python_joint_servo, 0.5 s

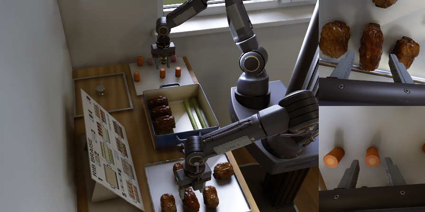R joints 36 24 10 97 -27 54 -102, 417 -435 944, 0 0 -100, 100 -1 0, 45. L joints 19 32 15 95 -34 57 -69, 484 294 943, -1 0 -100, -99 -13 1, 62. Torso joints 538. Base. Camera 729 889 1946, -16 -71 -68, -98 22 0
right.servo_j([0.630, 0.411, 0.174, 1.689, -0.476, 0.934, -1.776])
right.gripper.move(0.045)
left.servo_j([0.333, 0.558, 0.266, 1.658, -0.595, 0.994, -1.200])
left.gripper.move(0.062)
torso.move(0.538)
base.move(0.000, 0.000, 0.000)

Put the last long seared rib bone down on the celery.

left.servo_j([0.343, 0.617, 0.251, 1.672, -0.634, 0.920, -1.216])
left.gripper.move(0.066)
